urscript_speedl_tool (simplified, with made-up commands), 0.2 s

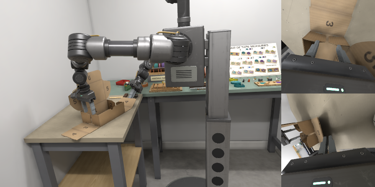R -117 446 1354, -49 66 -57, 38 75 55, 6. L -330 403 1050, 4 100 8, -80 -2 60, 57. Base. Camera 1365, -3 30 95, 100 10 0

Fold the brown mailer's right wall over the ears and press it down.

right: speedl(in_tool([0.005, -0.137, 0.030, 0.25, 0.21, 0.03]), a=5)
right: rq_move(164)
left: speedl(in_tool([-0.002, -0.001, -0.001, 0.00, 0.00, 0.00]), a=5)
left: rq_move(120)
set_base([0.000, 0.000, 0.00])
